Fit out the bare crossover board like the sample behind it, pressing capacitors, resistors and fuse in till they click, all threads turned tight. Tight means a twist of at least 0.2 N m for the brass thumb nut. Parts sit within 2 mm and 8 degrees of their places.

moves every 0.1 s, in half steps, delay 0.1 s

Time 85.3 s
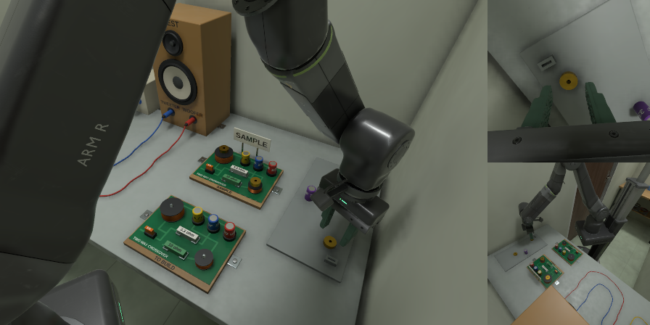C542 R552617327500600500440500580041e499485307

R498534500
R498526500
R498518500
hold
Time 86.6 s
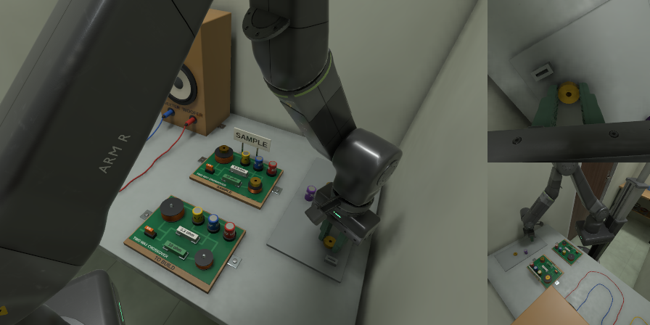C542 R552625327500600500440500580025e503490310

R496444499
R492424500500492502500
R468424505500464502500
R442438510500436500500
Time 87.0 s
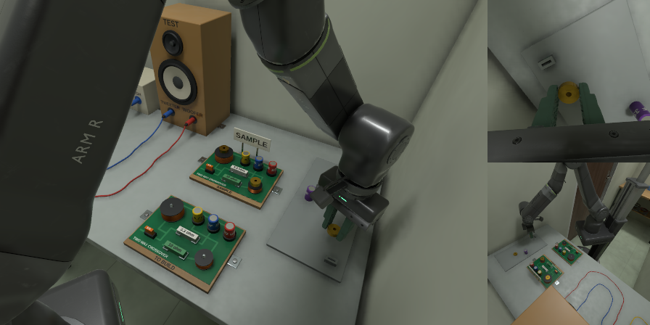C542 R551612327500600500435500576025e498483306

R428460512498420500500
R424476512498414500500
R423486514500412500500
R425490514502414500500
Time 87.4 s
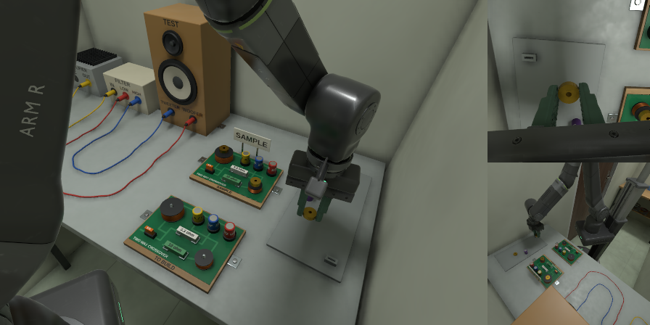C542 R534604331501600500402501518025e482473304

R426496512500414500500
R424498512500412500500
R423498514500412500500
R423498514500414502500
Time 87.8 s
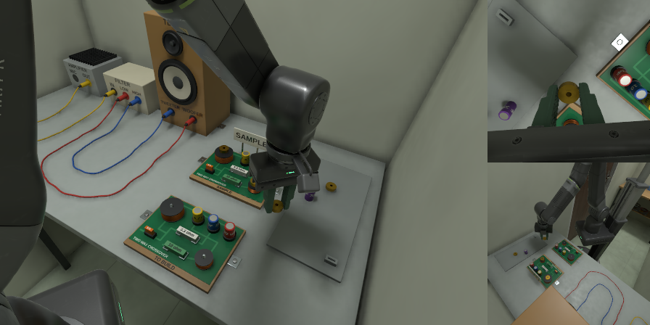C542 R520604333501600500407501463025e475470304

R426498512500414502500
R426498512500412500500
R424498512500412500500
R423498514500414500500
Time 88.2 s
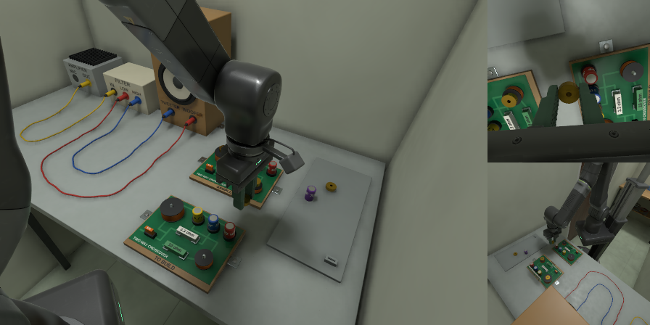C542 R504604336501600500449500414025e466468304

R425500514502414502500
R426500512502412502500
R424502512500412500500
R424504512500414500500
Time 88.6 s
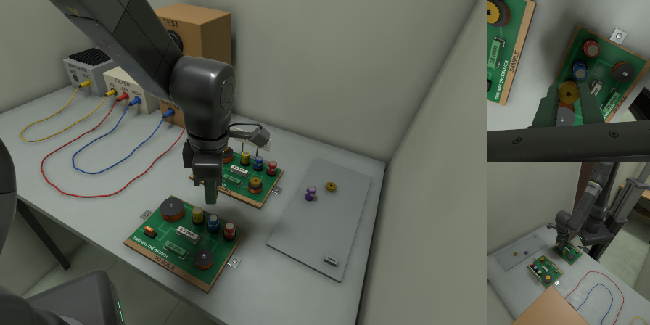C542 R488604339500600500512500401025e457466304

R425508514500414500500
R428512512500416502500
R436524510500424502500
R447536507500438502500
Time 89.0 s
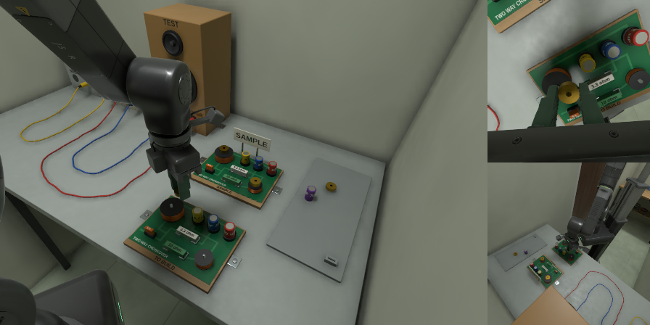C542 R472606342501600500568499427025e449465306

R470538506502464500500
R491530502502488500500
R500516498
hold
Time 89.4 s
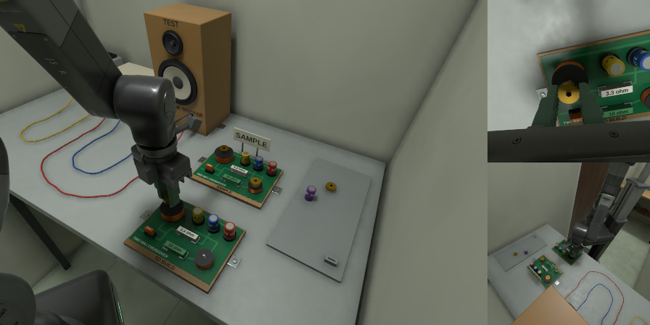C542 R466614343500600500583500444025e446469314

hold
hold
R502504498
R503510497
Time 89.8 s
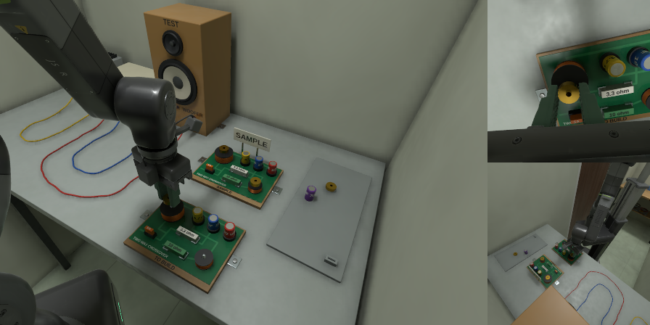C542 R466614343500600500583500444025e446469315

R502512498
R500510498
R500508498
R500506498500508500500
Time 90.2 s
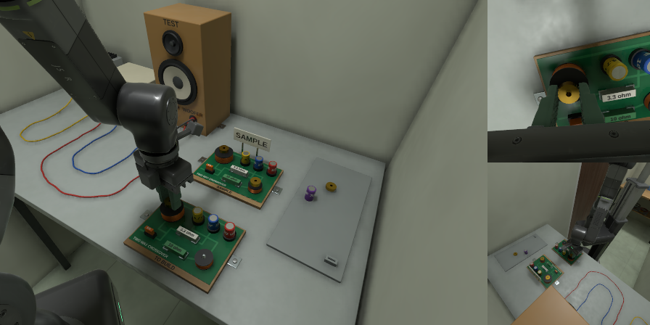C542 R466617343500600500583500444025e447471318

R500504498500550500500
R500502498500594500500
R500502498500616500500
R500502498500620500500
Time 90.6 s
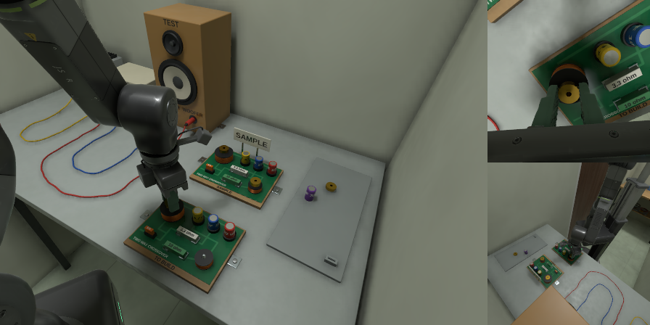C542 R466617343500600500549500413025e447471319

R500502498500622500500
R500502498500622500500
R500502498500622500500
R500502498500622500500
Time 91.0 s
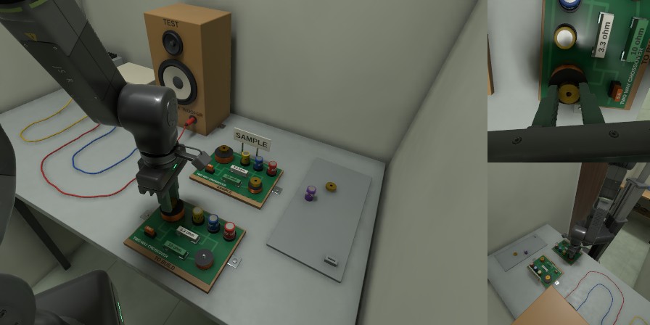C542 R466617343500600500464500407025e447471319

R500502498500620500500
R500502498500620500500
R500502498500622500500
R500502498500622500500
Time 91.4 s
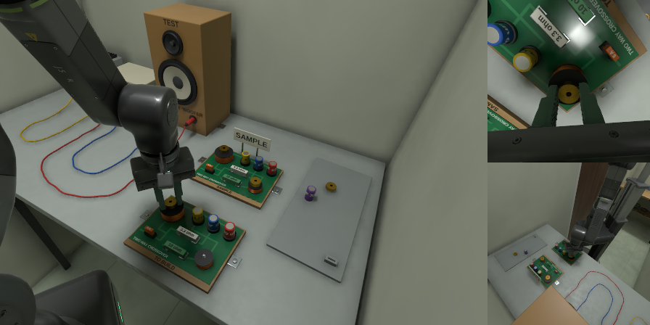C542 R466617343500600500405500469025e447471319

R500502498500622500500
R500502498500622500500
R500502498500622500500
R500502498500622500500
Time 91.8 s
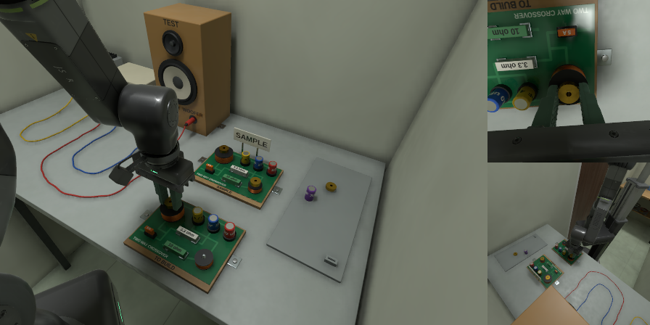C542 R466617343500600500416500555025e447471319

R500502498500620500500
R500502498500620500500
R500502498500622500500
R500502498500622500500
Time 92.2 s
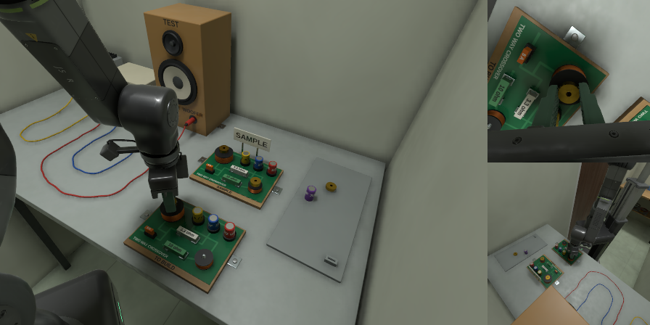C542 R466617343500600500489500599025e447471319

R500502498500622500500
R500502498500622500500
R500502498500620500500
R500502498500612500500
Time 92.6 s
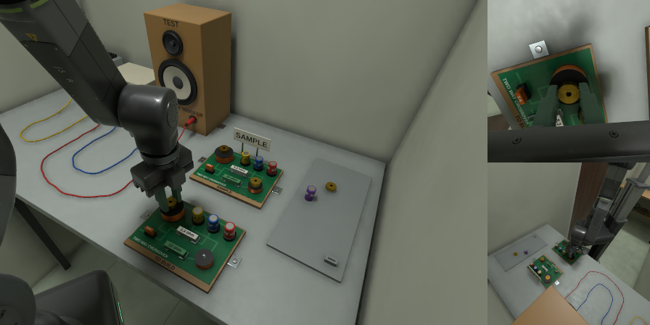C542 R466617343500600500570500571025e447471319

R500502498500572500500
R500502498500528500500
hold
hold
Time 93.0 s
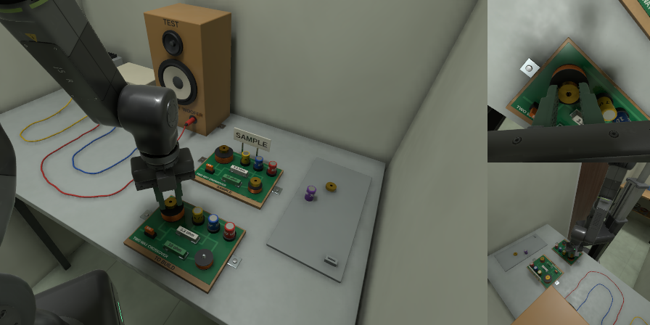C542 R466617343500600500593500535025e447472319

R500500498
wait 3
R500500498500500500510
R500500498500500500509
hold
hold
R500498498500498500500
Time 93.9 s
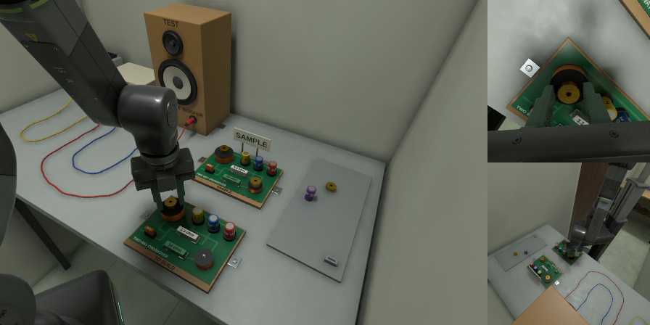C542 R466617343500600500593500536034e447472319

R500498498500462500500
R500498498500414500500
R500500498500386500500
R500500498500380500500
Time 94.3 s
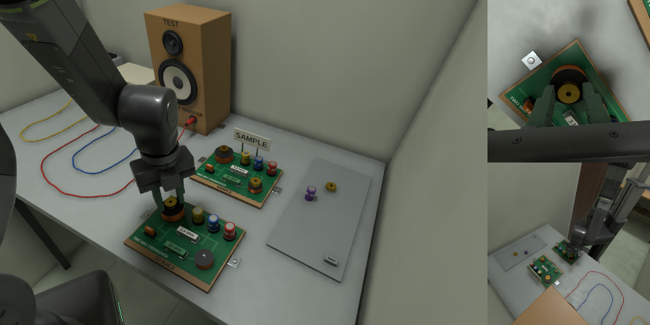C542 R466617343500600500579500562034e447471319

R500498498500380500500
R500498498500380500500
R500500498500380500500
R500500498500380500500
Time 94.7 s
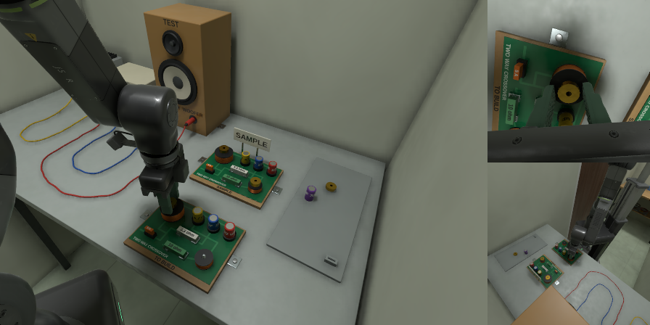C542 R467617343500600500502500600034e447471319

R500498498500380500500
R500498498500382500500
R500500498500382500500
R500500498500380500500
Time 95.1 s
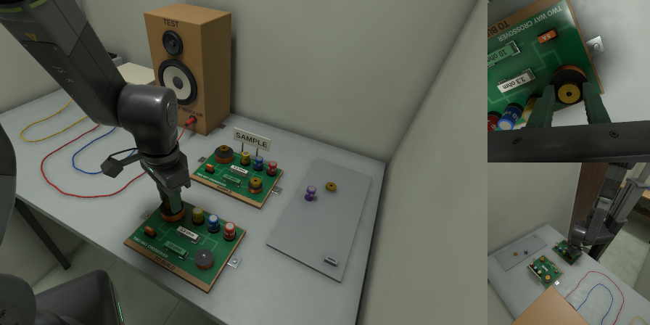C542 R467617343500600500424500565034e447471319

R500500498500380500500
R500498498500380500500
R500498498500380500500
R500498498500380500500
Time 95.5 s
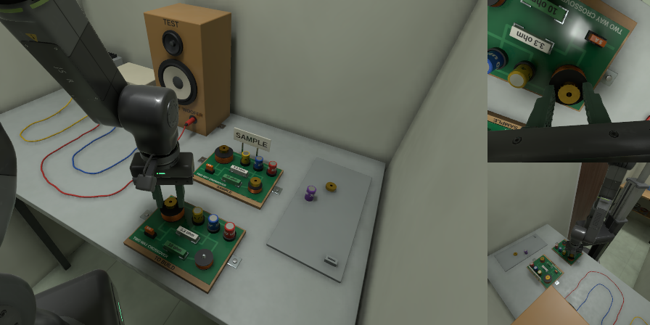C542 R467617343500600500402500482034e447471319

R500500498500380500500
R500500498500380500500
R500500498500380500500
R500498498500380500500
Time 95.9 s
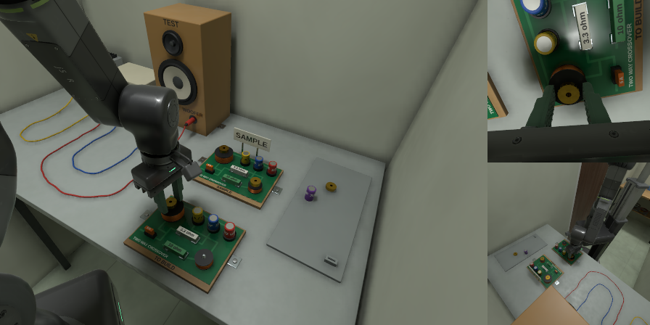C542 R467617343500600500452500412034e447472319

R500498498502380500500
R500500500502380500500
R500500498500380500500
R500500498500384498466
